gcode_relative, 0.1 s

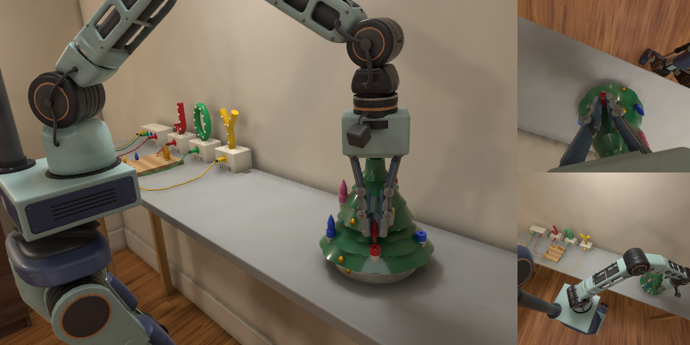R 321 -512 121, 0 0 -100, -60 80 0, 12. Base. Camera -198 -901 438, 57 76 -32, 78 -62 -8

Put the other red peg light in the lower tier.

G91 G1 X0.0 Y0.1 Z-1.2 A0.0 B0.0 C0.0 S8.5
